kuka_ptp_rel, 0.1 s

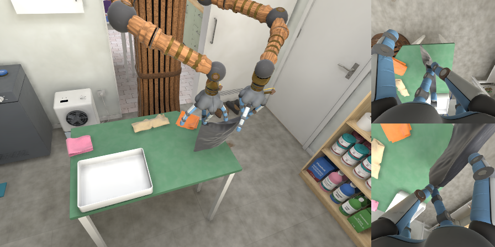R joints 14 96 -113 80 101 -69 69, 745 11 1135, 0 -1 -100, 99 -12 0, 0, tips 0 -11 184, 116 0 177, 2 3 180, -115 0 177. L joints 41 89 -103 86 89 -77 -92, 762 242 1133, -1 0 -100, 74 67 0, 0, tips 0 6 182, 115 0 177, -2 -8 183, -115 0 177. Torso joints 555. Base. Camera 1398 -402 1860, -64 30 -70, 34 94 9

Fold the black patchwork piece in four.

R: PTP_REL {A1 -0.21, A2 -0.01, A3 -0.11, A4 -0.84, A5 0.36, A6 -0.07, A7 0.45}
L: PTP_REL {A1 -0.61, A2 0.00, A3 0.18, A4 -1.23, A5 0.26, A6 -0.16, A7 -0.65}
